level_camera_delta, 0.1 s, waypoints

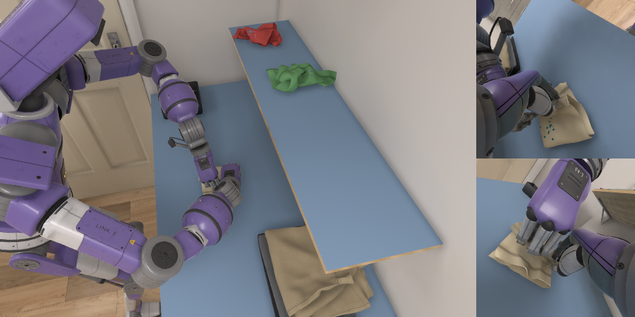R -47 899 655, 15 94 32, -8 -31 95, 2, tips 18 45 122, 22 58 125, 4 65 125, -13 68 121. L -128 895 668, 11 93 35, -28 -31 91, 0, tips 15 -54 119, 22 -63 126, 4 -65 125, -12 -68 122. Base. Camera 1700, -2 76 65, 100 3 0

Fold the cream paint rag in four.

R500500498500500500498t501508497i498486494m500500500r500500500 L500502498499500500500t507484490i498517494m500501500r500500500 B500500500
